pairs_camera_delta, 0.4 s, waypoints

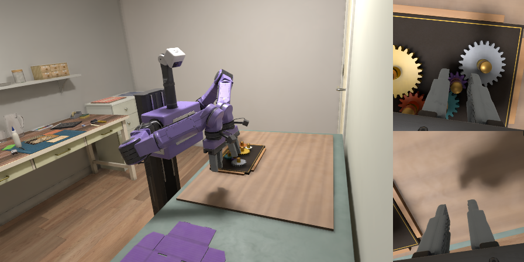R 81 141 1020, 11 95 31, -56 31 -77, 27. L 188 103 1212, 31 94 17, -53 32 -79, 27. Base. Camera 1356, -11 -95 -31

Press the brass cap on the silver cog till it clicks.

L: position x=+2 y=-5 z=-40 rotation rx=+6.2 ry=-3.9 rz=+9.3 grip=-27
